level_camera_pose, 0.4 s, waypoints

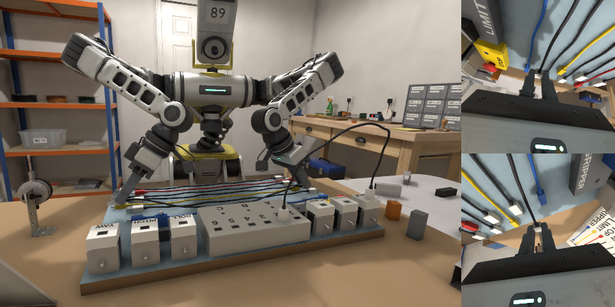R -227 214 490, -54 82 -20, 23 -9 -97, 15. L 208 220 633, 56 81 16, -37 7 92, 15. Base. Camera 285, 1 22 97, 100 -3 0
R443553372446582480523491403015 L552555408556581516463507592015 B500500500

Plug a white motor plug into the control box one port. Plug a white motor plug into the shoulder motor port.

R454545371469592477493473404000 L554546406542591504442523578000
